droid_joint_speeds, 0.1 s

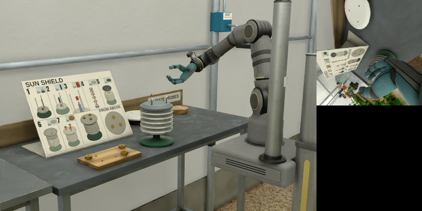R joints 31 12 13 107 65 80 63, 479 74 1107, 25 94 23, 6 22 -97, 26, tips 13 20 104, 20 59 105, 6 59 106. Torso joints 515. Base. Camera -687 1350 1355, 68 -70 -22, -72 -70 0

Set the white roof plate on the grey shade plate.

[0.11, 0.07, -0.02, 0.13, 0.66, -0.15, -0.21, 0.69, 0.000, 0.000, 0.000, 0.000, 0.000, 0.000, 0.000, 0.000, 0.000, 0.000, 0.000, 0.000, 0.00]
